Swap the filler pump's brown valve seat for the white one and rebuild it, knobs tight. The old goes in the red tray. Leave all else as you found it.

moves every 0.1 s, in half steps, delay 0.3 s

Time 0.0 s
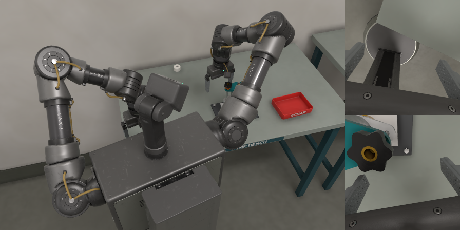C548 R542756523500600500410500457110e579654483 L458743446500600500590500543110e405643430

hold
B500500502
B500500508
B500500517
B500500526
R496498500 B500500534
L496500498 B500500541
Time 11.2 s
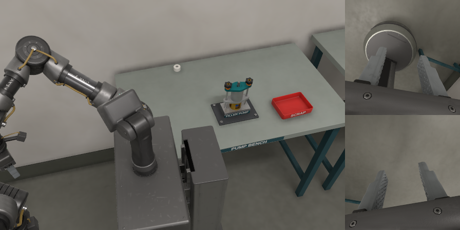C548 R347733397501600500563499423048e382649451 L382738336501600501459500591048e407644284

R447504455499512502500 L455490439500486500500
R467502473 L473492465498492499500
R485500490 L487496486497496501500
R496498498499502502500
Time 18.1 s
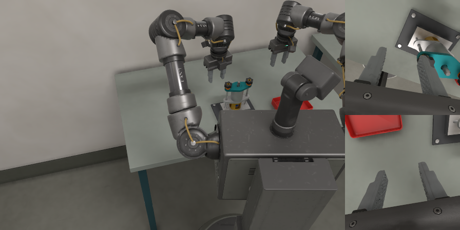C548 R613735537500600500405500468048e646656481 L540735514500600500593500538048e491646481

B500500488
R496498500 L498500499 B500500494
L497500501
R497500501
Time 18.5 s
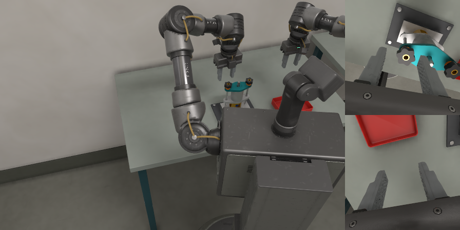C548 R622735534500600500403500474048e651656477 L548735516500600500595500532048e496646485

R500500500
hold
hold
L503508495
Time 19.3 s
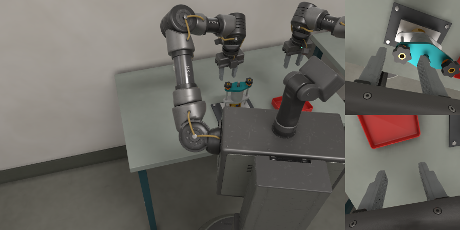C548 R623735533500600500403500475048e651656477 L549736515500600500595500531048e496647487

L503530495
L499516497
L498506499500500500475
hold
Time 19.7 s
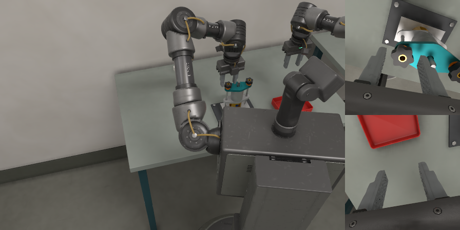C548 R623735533500600500403500475048e651656477 L551744513500600500595500531048e497651490

hold
hold
hold
hold
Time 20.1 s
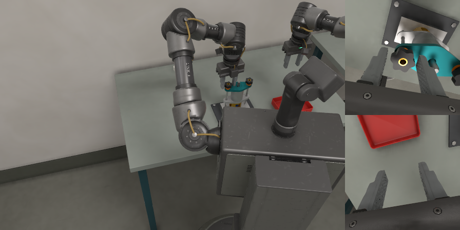C548 R623735533500600500403500475048e651656477 L550745513500600500595500531037e497652490

L500500500500492500500
L500500500500454500500
L500500500500408500500
L500500500500384500500
L500500500500376500500e493512508
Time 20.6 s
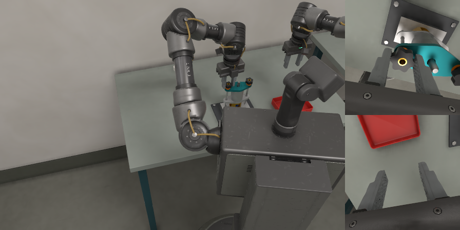C548 R623735533500600500403500475048e651656477 L550745513500600500595500532034e497652490

L500500500500378500500
L500500500500378500500
L500500500500378500500
L500500500500378500500
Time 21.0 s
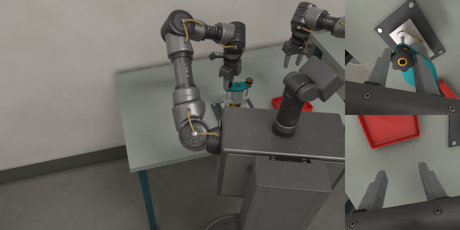C548 R623735533500600500403500475048e651656477 L550745513500600500551500586034e496655492

L500500500500378500500e499498497
L500500500500378500500e503490495
L500500500500378500500
L500500500500378500500e496504503
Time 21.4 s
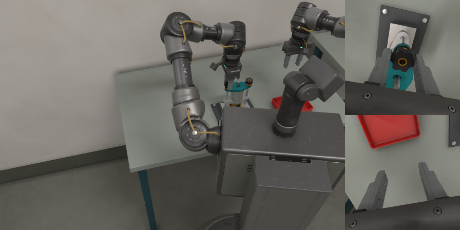C548 R623735533500600500403500475048e651656477 L551745513500600500460500591034e495658493

L500500500500378500500e502494496
L500500500500378500500
L500500500500378500500
L500500500500378500500e501496498
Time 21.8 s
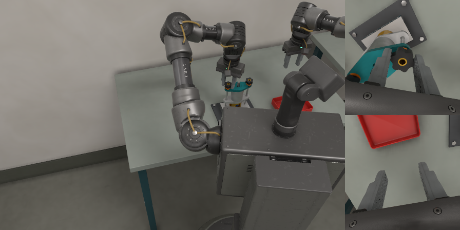C548 R623735533500600500403500475048e651656477 L551745513500600500408500540034e494658493

L500500500500378500500
L500500500500378500500e501498498
L500500500500378500500e500500500
L500500500500378500500e503492495
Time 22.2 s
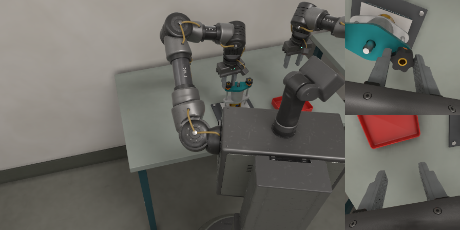C548 R623735533500600500403500475048e651656477 L551745513500600500414500449034e495657493

L500500500500378500500
L500500500500378500500e498508504
L500500500500376500500e501496498
L500500500500376500500
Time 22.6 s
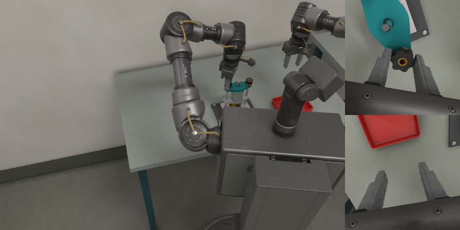C548 R623735533500600500403500475048e651656477 L550745513500600500471500404034e495657493

L500500500500380500500e499502502
L500500500500386500500
L500500500500424500500
L500500500500468500500
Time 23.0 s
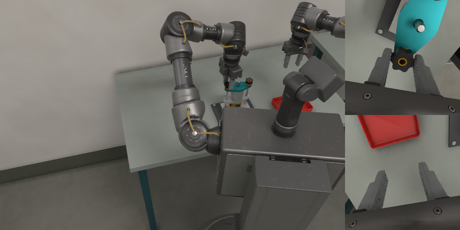C548 R623735533500600500403500475048e651656477 L550745513500600500553500415034e495657493

hold
hold
L500500500500500500512
hold
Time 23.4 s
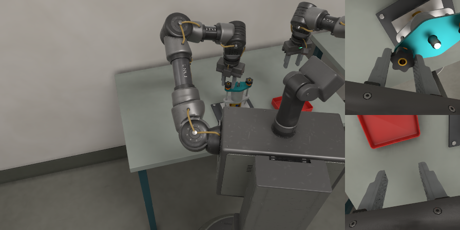C548 R623735533500600500403500475048e651656477 L550745513500600500589500455034e494659494

hold
hold
L500500500500508500500
L498498499500548500500
L498498499500590500500e502486492
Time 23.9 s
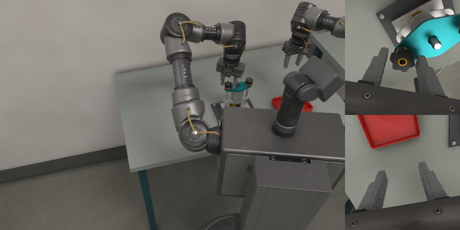C548 R623735533500600500403500475048e651656477 L550745513500600500589500455046e494659494

L500500500500616500500
L501500498500620500500
L500500500500622500500e507482490
L500500500500622500500
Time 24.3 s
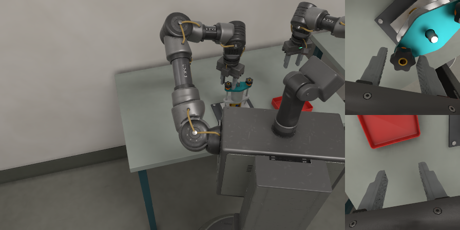C548 R623735533500600500403500475048e651656477 L550745513500600500564500423046e495657493

L500498500500622500500
L501498498500622500500e507482490
L500500500500620500500
L500500500500622500500
